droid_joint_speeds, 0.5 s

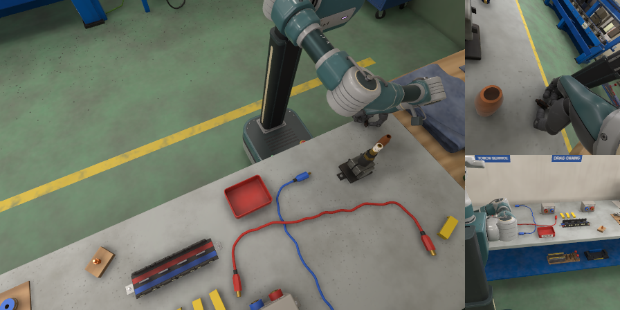R joints 80 -1 -108 82 -76 101 37, 376 75 815, 0 0 -100, -67 -74 0, 14, tips 17 26 106, 18 67 107, 6 43 74, -10 40 66, -21 39 59. Torso joints 682. Base. Camera 667 -576 1608, -43 16 -89, 41 91 -3

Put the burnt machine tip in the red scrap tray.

[0.00, 0.00, 0.00, 0.00, 0.00, 0.00, 0.00, 0.94, 0.002, 0.010, -0.001, 0.001, -0.016, 0.002, 0.000, 0.000, 0.000, 0.000, 0.000, 0.000, 0.000, 0.000, 0.000, 0.000, 0.000, 0.000, 0.000]
